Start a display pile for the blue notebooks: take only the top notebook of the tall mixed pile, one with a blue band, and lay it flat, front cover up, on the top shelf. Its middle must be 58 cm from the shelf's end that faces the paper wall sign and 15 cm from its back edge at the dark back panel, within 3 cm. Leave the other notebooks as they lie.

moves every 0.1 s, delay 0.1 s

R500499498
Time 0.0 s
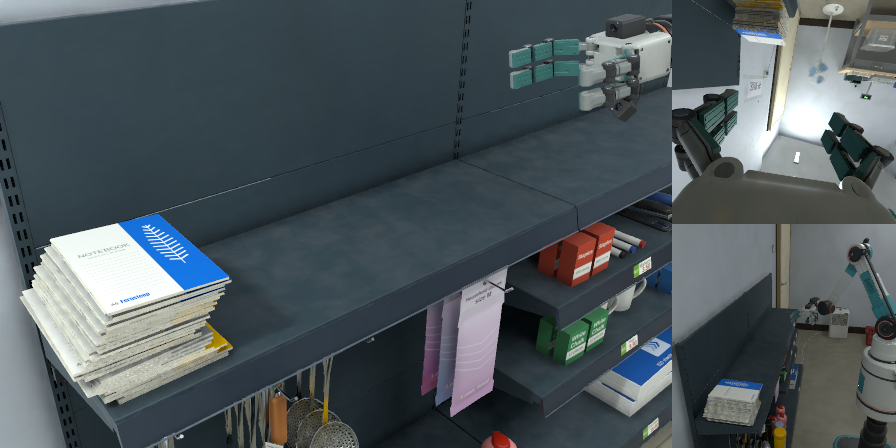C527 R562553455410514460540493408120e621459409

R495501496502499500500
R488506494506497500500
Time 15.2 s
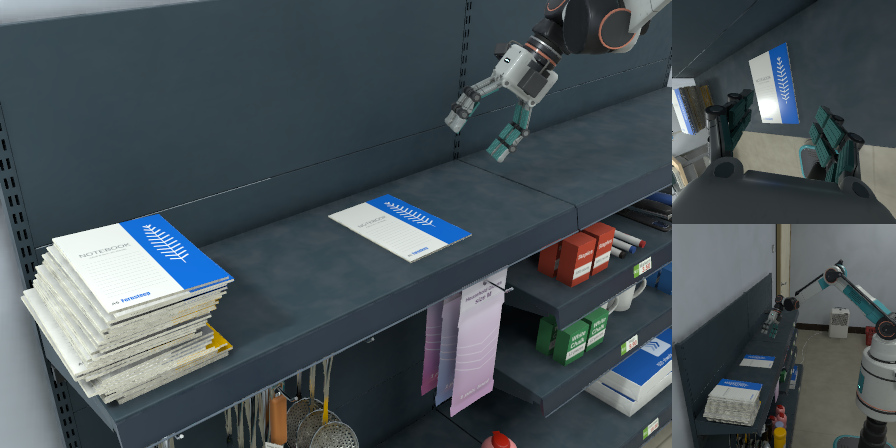C527 R559599530443581488580558516090e609489436

hold
hold
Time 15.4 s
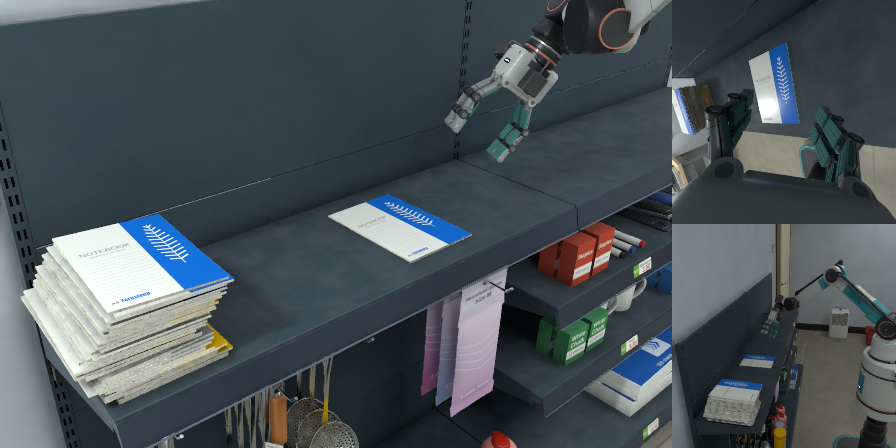C527 R559599530443581488580558516090e609489436

done
